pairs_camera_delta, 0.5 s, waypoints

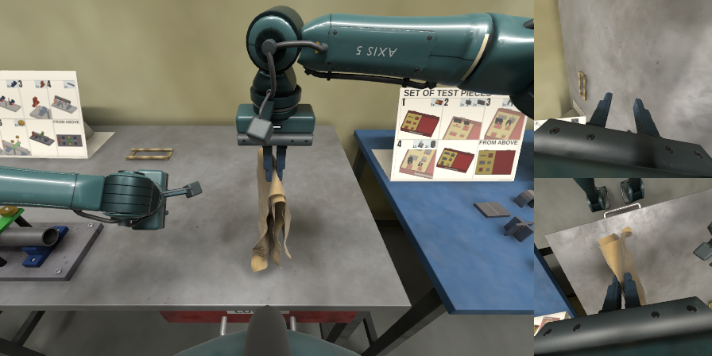R 12 -8 413, 0 75 66, -100 0 1, 7. L -243 57 543, -19 15 97, -1 99 -15, 38. Base. Head 0 41. Camera 1334, 0 -75 -66

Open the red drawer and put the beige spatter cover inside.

R: position x=-1 y=+0 z=+0 rotation rx=+0.0 ry=+0.3 rz=+0.2 grip=-1 | base forward=-4 left=+0 turn_left=+0.0
